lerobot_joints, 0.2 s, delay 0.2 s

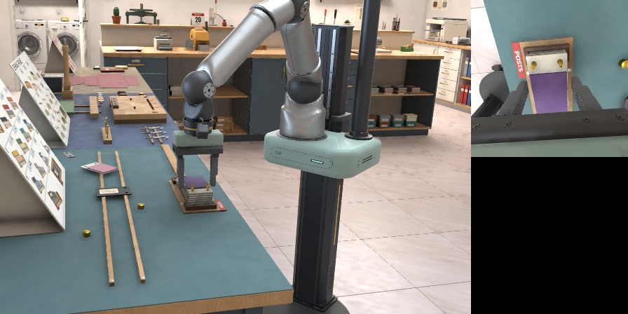R joints -22 44 -25 88 21 53 118, 619 50 56, -1 -1 -100, 79 -62 0, 65. Torso joints 529. Camera 1545 837 471, -78 -57 -28, -60 80 4
{"j1.pos": -21.6, "j2.pos": 44.1, "j3.pos": -24.8, "j4.pos": 87.9, "j5.pos": 21.0, "j6.pos": 53.1, "j7.pos": 118.2, "grip.pos": 59, "t1.pos": 529.4}

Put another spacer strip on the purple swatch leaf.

{"j1.pos": -19.3, "j2.pos": 42.4, "j3.pos": -26.6, "j4.pos": 88.6, "j5.pos": 21.4, "j6.pos": 54.6, "j7.pos": 119.2, "grip.pos": 59, "t1.pos": 529.3}
